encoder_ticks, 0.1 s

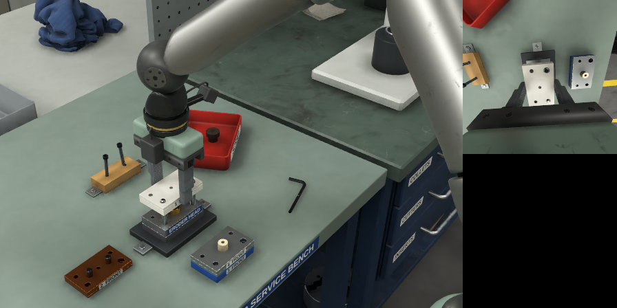R joints 28 42 40 99 -33 52 -64, 575 10 87, 0 0 -100, -100 1 0, 56. Torso joints 572. Camera -35 583 741, 53 -63 -58, -77 -64 0
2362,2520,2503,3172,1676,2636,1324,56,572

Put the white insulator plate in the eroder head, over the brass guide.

2354,2535,2490,3178,1664,2616,1333,39,572
